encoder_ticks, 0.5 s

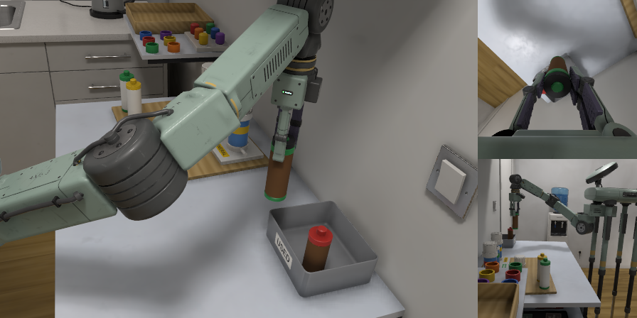R joints 44 118 -75 72 -65 112 -106, 756 -17 260, 0 0 -100, 59 80 0, 42. Torso joints 612. Base. Camera 430 -628 652, 31 79 -53, 94 -32 8
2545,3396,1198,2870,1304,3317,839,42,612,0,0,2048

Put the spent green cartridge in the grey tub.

2363,3385,1091,2491,1183,3353,588,32,612,0,0,2048
